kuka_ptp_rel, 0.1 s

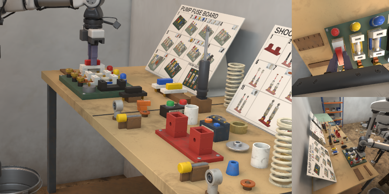R joints -46 92 82 116 85 96 145, 669 -90 842, 1 0 -100, -57 -82 -1, 17. Torso joints 528. Base. Camera -728 -1085 1208, 84 46 -28, 50 -87 6

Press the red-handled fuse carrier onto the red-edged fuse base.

PTP_REL {A1 -0.07, A2 0.00, A3 -0.02, A4 0.04, A5 -0.01, A6 0.00, A7 0.03}
GRIP(32.4)
